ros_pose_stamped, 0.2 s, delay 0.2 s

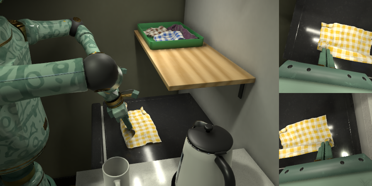R 462 -2 101, 37 0 -93, -1 -100 0, 2. L 456 207 91, 38 0 -93, 0 -100 0, 2. Base. Camera 348 -768 679, 18 86 -48, 98 -21 -1
right_pose: {position: {x: 0.4617, y: -0.0024, z: 0.1006}, orientation: {x: 0.982, y: -0.004, z: 0.189, w: 0.001}}
right_gripper: {position: 0.0016}
left_pose: {position: {x: 0.4557, y: 0.2068, z: 0.0907}, orientation: {x: -0.981, y: 0.001, z: -0.193, w: 0.001}}
left_gripper: {position: 0.0019}
base: {forward: 0.0000, left: 0.0000, turn_left: 0.000}

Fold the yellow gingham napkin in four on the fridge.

right_pose: {position: {x: 0.4898, y: -0.0032, z: 0.0808}, orientation: {x: 0.983, y: -0.003, z: 0.183, w: -0.001}}
right_gripper: {position: 0.0000}
left_pose: {position: {x: 0.4792, y: 0.2070, z: 0.0759}, orientation: {x: -0.983, y: 0.001, z: -0.184, w: -0.002}}
left_gripper: {position: 0.0010}
base: {forward: 0.0002, left: 0.0000, turn_left: 0.000}
